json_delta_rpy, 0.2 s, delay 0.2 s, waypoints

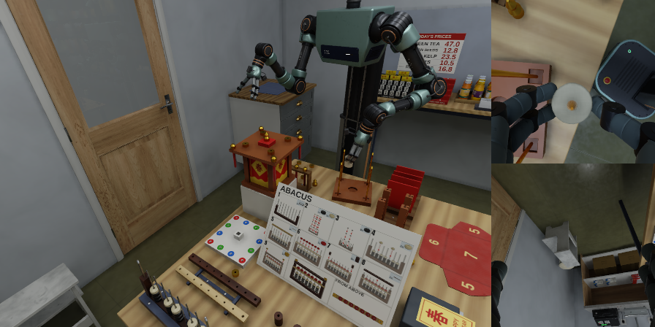R 541 -238 378, 56 0 -83, 0 100 0, 126, tips 0 -75 146, 12 74 147, -12 74 147. L 302 262 114, 21 -25 -94, -83 -56 -3, 30, tips 0 24 145, 12 -23 146, -12 -23 146. Base. Camera 1302 938 795, -45 -73 -52, -82 56 -8

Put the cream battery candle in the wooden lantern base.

{"right": {"position": {"x": 1.7, "y": -0.5, "z": -0.8}, "rotation": {"roll": -0.1, "pitch": -0.1, "yaw": 0.0}, "index": {"index_x": 0.0, "index_y": -0.1, "index_z": 0.0}, "middle": {"middle_x": 0.0, "middle_y": -0.1, "middle_z": 0.0}}, "left": {"position": {"x": 61.1, "y": 65.1, "z": 10.3}, "rotation": {"roll": -0.3, "pitch": -0.2, "yaw": -1.0}, "grip": 0.13, "thumb": {"thumb_x": 0.0, "thumb_y": -12.7, "thumb_z": -4.2}, "index": {"index_x": 0.0, "index_y": 9.1, "index_z": -2.4}, "middle": {"middle_x": 0.0, "middle_y": 9.0, "middle_z": -2.4}}, "base": {"forward": 0.0, "left": 0.1, "turn_left": 0.0}}
